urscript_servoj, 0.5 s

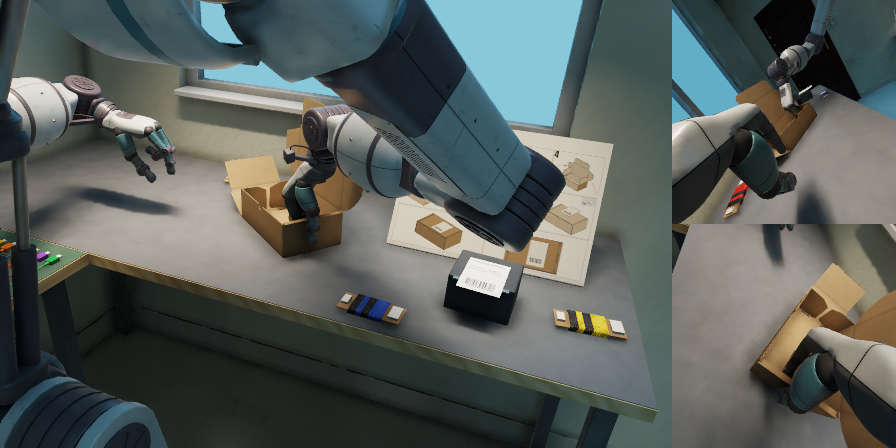R joints 51 31 -65 92 51 -70 -2, 612 -63 40, -17 -28 -95, 56 76 -33, 0, tips 22 44 153, 25 70 154, 8 55 82. L joints 34 37 -16 66 103 -86 -90, 653 331 107, 5 -44 -89, -9 89 -45, 21, tips 21 -29 153, 23 -87 154, 9 -54 93. Torso joints 568. Base. Camera -349 -413 575, 86 26 -44, 31 -95 5
servoj([0.8834, 0.5469, -1.1293, 1.6016, 0.8900, -1.2301, -0.0365]) # right
rq_move(255) # right
set_thumb([0.022, 0.044, 0.153]) # right
set_index([0.025, 0.070, 0.154]) # right
set_middle([0.008, 0.055, 0.082]) # right
servoj([0.6014, 0.6456, -0.2796, 1.1492, 1.8037, -1.5085, -1.5656]) # left
rq_move(209) # left
set_thumb([0.021, -0.029, 0.153]) # left
set_index([0.023, -0.087, 0.154]) # left
set_middle([0.009, -0.054, 0.093]) # left
set_torso([0.568])
set_base([0.000, 0.000, 0.0000])

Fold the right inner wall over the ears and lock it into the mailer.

servoj([0.8987, 0.5603, -1.1494, 1.6019, 0.9585, -1.2152, -0.2125]) # right
set_thumb([0.024, 0.065, 0.145]) # right
set_index([0.028, 0.049, 0.146]) # right
set_middle([0.009, 0.056, 0.079]) # right
servoj([0.6011, 0.6459, -0.2795, 1.1504, 1.8036, -1.5081, -1.5650]) # left
set_index([0.022, -0.087, 0.155]) # left
set_middle([0.009, -0.055, 0.093]) # left
set_base([0.000, 0.000, -0.0003])
